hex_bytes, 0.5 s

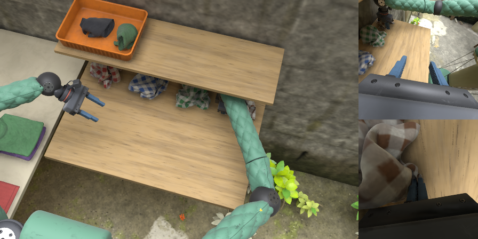R 216 1690 932, 0 100 0, -28 0 -96, 3. L -304 1395 764, 79 57 -23, -28 0 -96, 59. Base. Camera 1705, 0 89 46, 100 -1 0

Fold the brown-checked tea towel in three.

7C491473D800800800F947FC7F780380080080076C800800800
